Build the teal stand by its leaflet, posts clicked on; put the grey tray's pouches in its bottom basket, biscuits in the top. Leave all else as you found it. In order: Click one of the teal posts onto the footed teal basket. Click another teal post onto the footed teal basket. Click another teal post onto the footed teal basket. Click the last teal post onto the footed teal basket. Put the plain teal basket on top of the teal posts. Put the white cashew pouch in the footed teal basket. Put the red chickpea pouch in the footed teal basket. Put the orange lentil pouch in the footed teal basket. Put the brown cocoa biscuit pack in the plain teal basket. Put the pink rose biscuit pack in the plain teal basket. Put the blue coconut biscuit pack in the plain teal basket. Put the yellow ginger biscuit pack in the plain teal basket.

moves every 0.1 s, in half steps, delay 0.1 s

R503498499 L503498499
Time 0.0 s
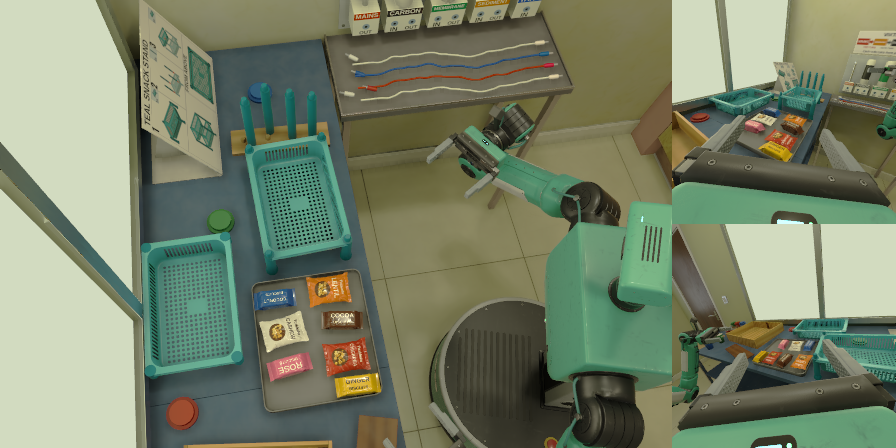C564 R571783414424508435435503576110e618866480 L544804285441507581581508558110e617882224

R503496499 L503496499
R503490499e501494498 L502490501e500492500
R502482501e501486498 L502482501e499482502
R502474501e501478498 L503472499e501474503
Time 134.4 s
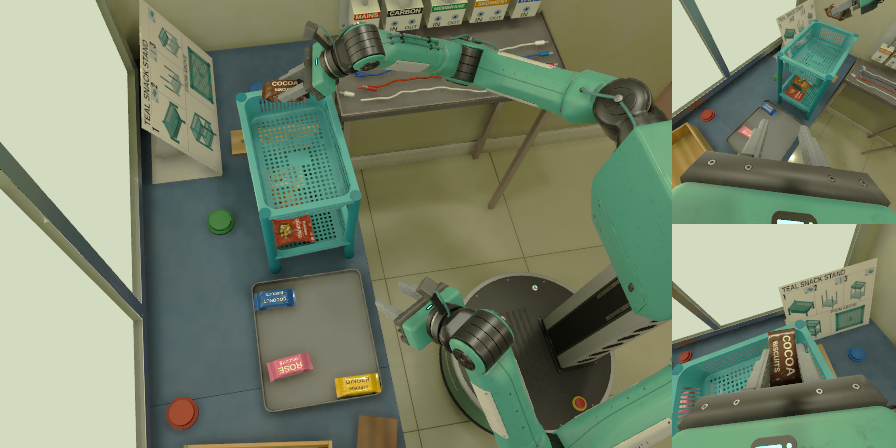C564 R478755452422563499499500600035e587773491 L530746332448567553577509564045e603781263

R479550495500498500500
R475566495e502530482
R477580494
R483586496
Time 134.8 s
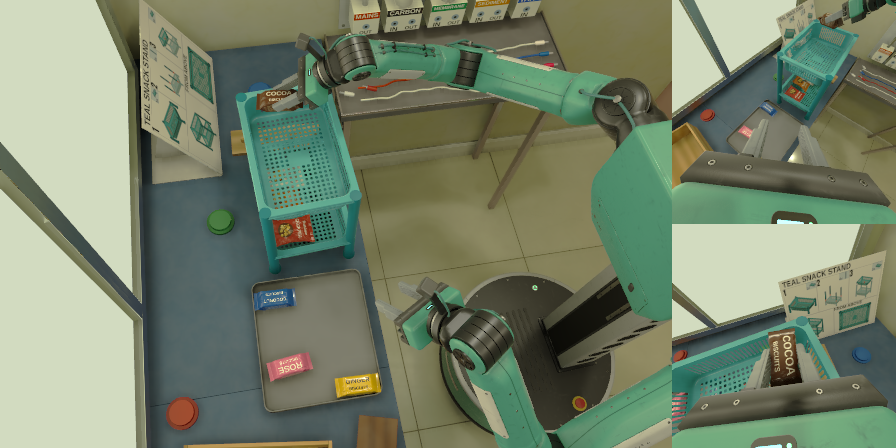C564 R473767451422563498498500600035e588779488 L530746332448567553577509564045e603781263

R492576497
R501562498
R504544498
R504530498500498500514
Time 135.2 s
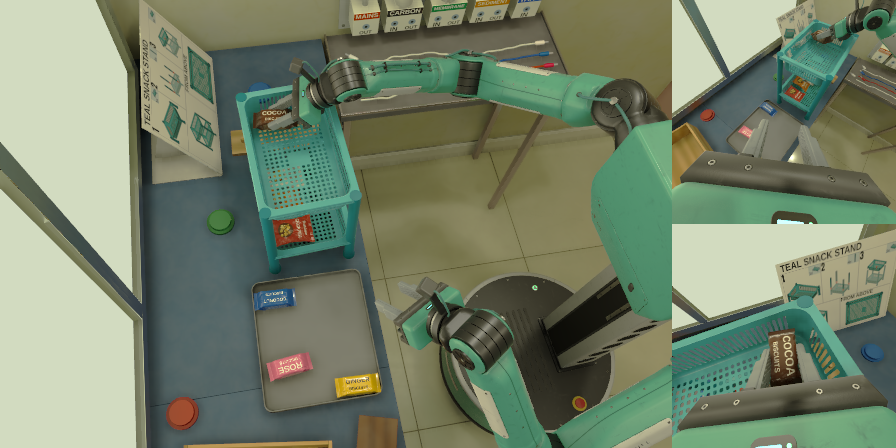C564 R471783451422563499498500600035e592784489 L530746332448567553577509564045e603781263

R503514499
R503504499
hold
hold
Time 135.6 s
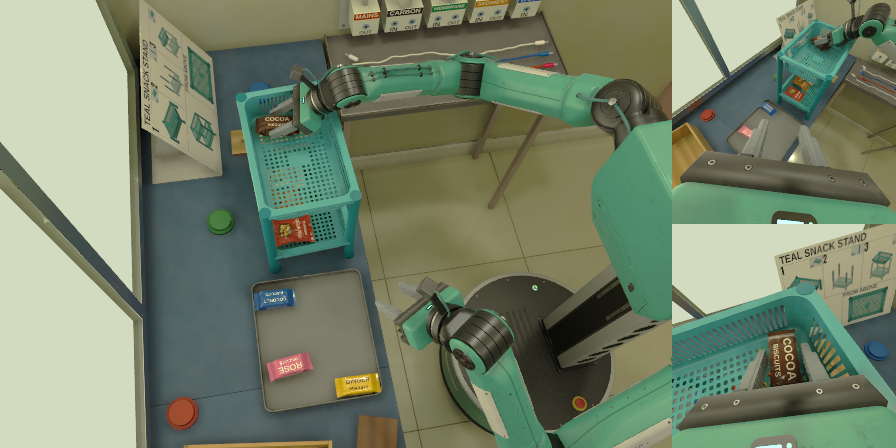C564 R471786451422563498497500600049e593784489 L530746332448567553577509564045e603781263

hold
hold
R506474499e491500492
R508450498
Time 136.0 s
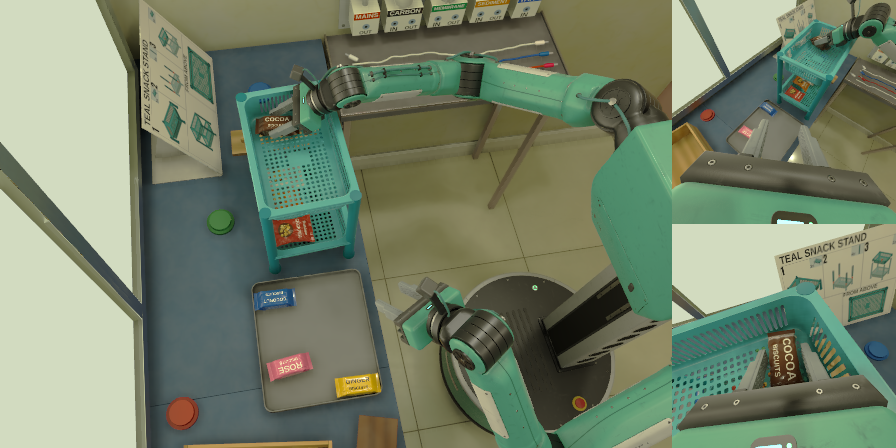C564 R471785451422563498497500600049e592784489 L530746332448567553577509564045e603781263

R514422497
R519402496502500501505
R531400483
R539412461
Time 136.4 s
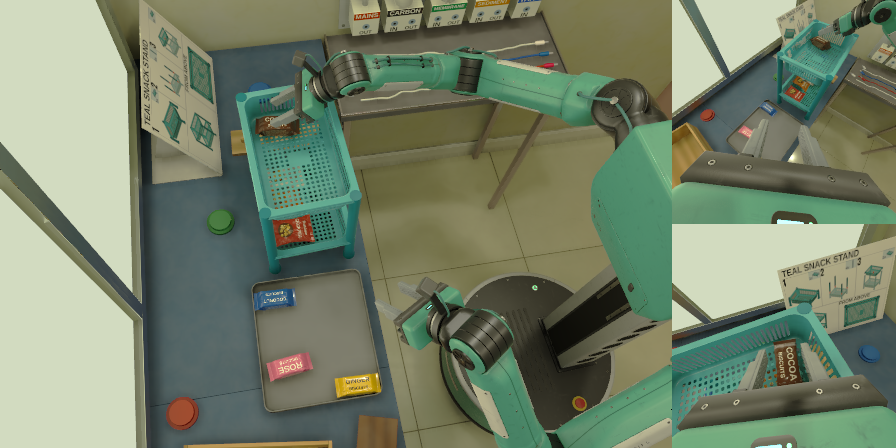C564 R473769450422563498497500600054e589778490 L530746332448567553577509564045e603781263

R534446429500498500500e470494470
R526476399499496502500e465510449
R518494382499494502500e463516441
R518496382501494503500e463514438
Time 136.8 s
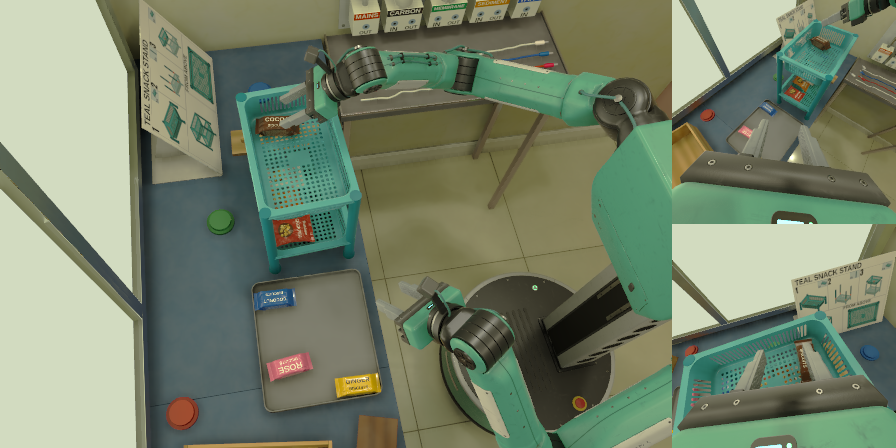C564 R479760434422562496495500600054e583778482 L530746332448567553577509564045e603781263

R519494384502494501500e463512433
R520494383500494500500
R520494383499494502500
R520496383499494502500
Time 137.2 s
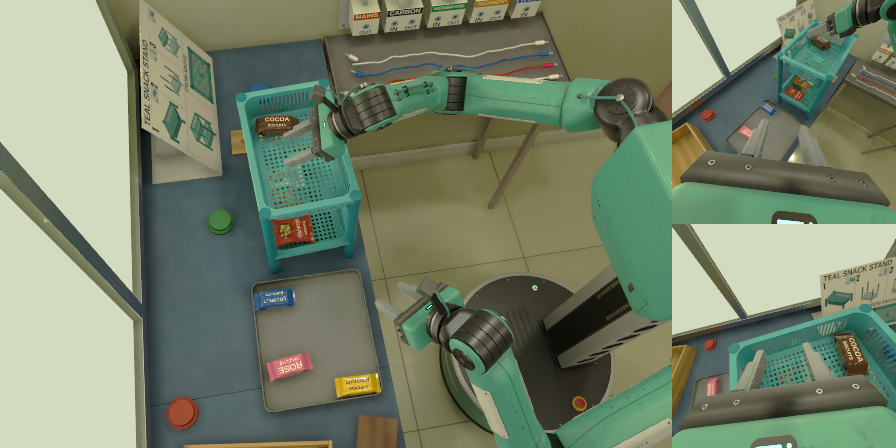C564 R483759410422562493491500600054e575780468 L530746332448567553577509564045e603781263

R519496384499496502500
R519496384499496502500e470504416
R520496383499494502500e474504414
R520496383499494502500e477500414
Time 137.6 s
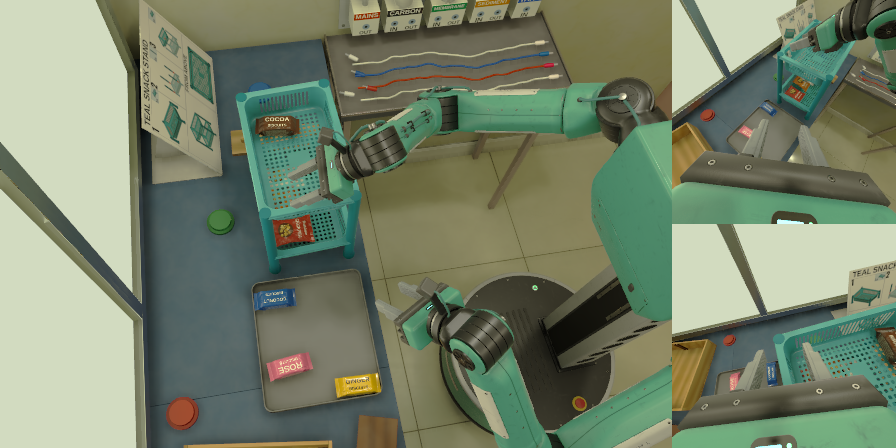C564 R486759383421561490487500599054e569780452 L530746331448567553577509564045e603781263

R521506385501494503500e483500418
R518520389501494503500e490506423
R516544399499494502500e501518435
R514566413499494502500e511530449
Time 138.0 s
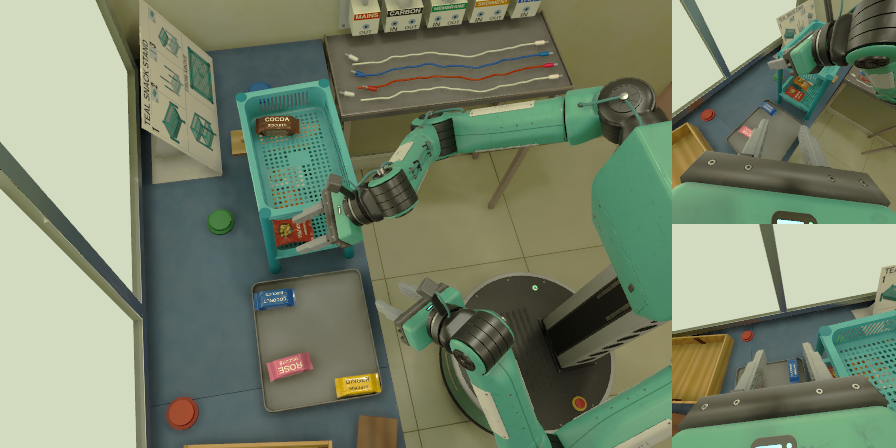C564 R489762362421560487484500599054e567782437 L530746331448567553577509564045e603781263

R513586429500494500500e519540465
R511596445499494502500e523544477
R508600452499494502500e526544484
R509604455499494502500e527544482
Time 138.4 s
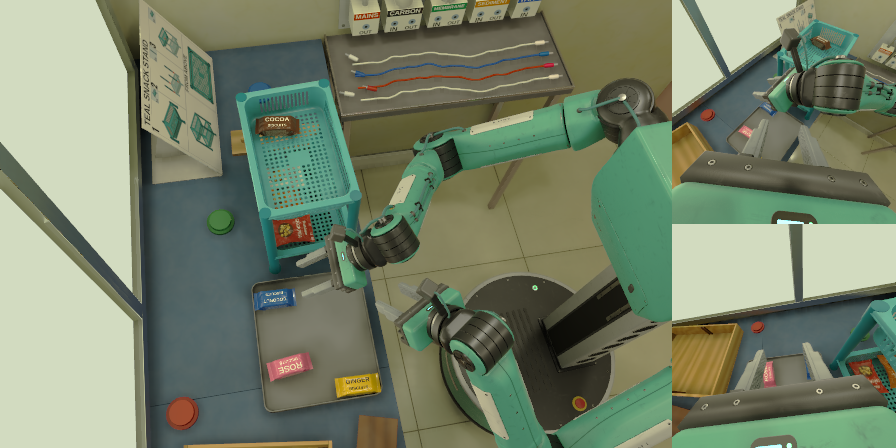C564 R491781347421559484480500598054e572790431 L530746331448567553577509564045e603781263

R508602452501494503500e528540478
R510602454501494503500e528538478
R510602454499494502500e527534475
R510604454499494502500e526532472
